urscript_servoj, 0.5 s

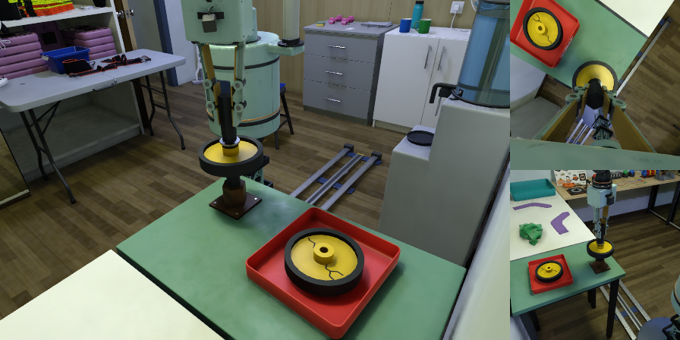R joints -40 30 132 -1 18 -162, 456 355 254, 0 0 -100, 39 -92 0, 30. Torso joints 256. Camera 979 869 553, -65 -55 -53, -62 78 -5
servoj([-0.6963, 0.5223, 2.2989, -0.0099, 0.3192, -2.8320])
rq_move(212)
set_torso([0.256])

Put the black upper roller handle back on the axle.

servoj([-0.6952, 0.5270, 2.2991, -0.0047, 0.3150, -2.8124])
rq_move(255)
